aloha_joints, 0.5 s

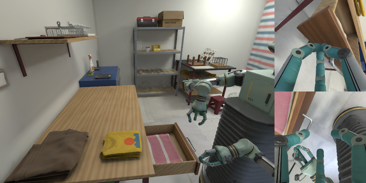R joints 72 28 -69 122 121 -130 -46, 429 -77 830, 14 9 -99, -99 0 -14, 52, tips 0 -34 147, 30 17 147, -30 17 147. L joints 32 41 -80 128 0 -88 -73, 476 126 714, 90 -16 -41, 40 -7 91, 0, tips 0 7 147, 6 -4 147, -7 -4 147. Torso joints 249. Base. Camera 894 644 1379, -9 -92 -39, -99 10 -1
[0.566, 0.722, -1.399, 2.227, -0.005, -1.532, -1.282, 0.00, 0.000, 0.007, 0.147, 0.006, -0.004, 0.147, -0.007, -0.004, 0.147, 1.254, 0.489, -1.205, 2.132, 2.109, -2.263, -0.799, 0.37, 0.000, -0.034, 0.147, 0.030, 0.017, 0.147, -0.030, 0.017, 0.147, 0.249, 0.000, 0.000, 0.000]

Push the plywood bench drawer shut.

[0.589, 0.717, -1.395, 2.195, 0.005, -1.503, -1.288, 0.00, 0.000, 0.003, 0.145, 0.000, 0.000, 0.144, -0.001, 0.000, 0.144, 1.254, 0.489, -1.205, 2.132, 2.109, -2.263, -0.799, 0.37, 0.000, -0.034, 0.147, 0.030, 0.017, 0.147, -0.030, 0.017, 0.147, 0.249, 0.000, 0.000, 0.000]
